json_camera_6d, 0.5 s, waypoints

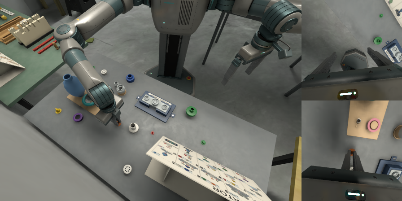R -172 111 745, 2 51 86, 53 -73 43, 10. L 382 -106 639, 2 52 86, -90 38 -21, 128. Base. Camera 713, -2 -52 -86
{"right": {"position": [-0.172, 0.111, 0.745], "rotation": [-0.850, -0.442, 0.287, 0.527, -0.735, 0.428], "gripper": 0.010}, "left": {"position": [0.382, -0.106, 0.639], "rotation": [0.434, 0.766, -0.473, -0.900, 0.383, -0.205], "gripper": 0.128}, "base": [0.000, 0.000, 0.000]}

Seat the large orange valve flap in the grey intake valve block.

{"right": {"position": [-0.019, -0.003, 0.713], "rotation": [-0.901, -0.360, 0.241, 0.433, -0.779, 0.455], "gripper": 0.000}, "left": {"position": [0.382, -0.106, 0.639], "rotation": [0.434, 0.766, -0.473, -0.900, 0.383, -0.206], "gripper": 0.128}, "base": [0.000, 0.000, 0.000]}
